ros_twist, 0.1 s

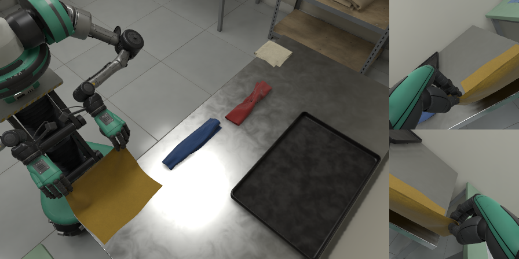R 448 -115 136, 27 0 -96, 96 0 27, 0, tips 16 47 121, 21 57 126, 4 53 124, -12 50 121, -27 52 110. L 448 101 134, 26 -2 -96, -96 1 -26, 0, tips 12 -44 124, 22 -49 125, 5 -52 127, -13 -47 122, -28 -48 109. Base. Camera 1024 -128 1042, -39 42 -82, 74 67 0

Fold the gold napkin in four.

right_twist: {linear: {x: 0.000, y: 0.000, z: 0.000}, angular: {x: 0.00, y: 0.00, z: 0.00}}
right_gripper: {position: 0.000}
right_thumb: {thumb_x: 0.000, thumb_y: 0.000, thumb_z: 0.000}
right_index: {index_x: 0.000, index_y: 0.000, index_z: 0.000}
right_middle: {middle_x: 0.000, middle_y: 0.000, middle_z: 0.000}
right_ring: {ring_x: 0.000, ring_y: 0.000, ring_z: 0.000}
right_little: {little_x: 0.000, little_y: 0.000, little_z: 0.000}
left_twist: {linear: {x: 0.000, y: 0.000, z: 0.000}, angular: {x: 0.00, y: 0.00, z: 0.00}}
left_gripper: {position: 0.000}
left_thumb: {thumb_x: 0.000, thumb_y: 0.000, thumb_z: 0.000}
left_index: {index_x: 0.000, index_y: 0.000, index_z: 0.000}
left_middle: {middle_x: 0.000, middle_y: 0.000, middle_z: 0.000}
left_ring: {ring_x: 0.000, ring_y: 0.000, ring_z: 0.000}
left_little: {little_x: 0.000, little_y: 0.000, little_z: 0.000}
cmd_vel: {linear: {x: 0.000, y: 0.000}, angular: {z: 0.00}}
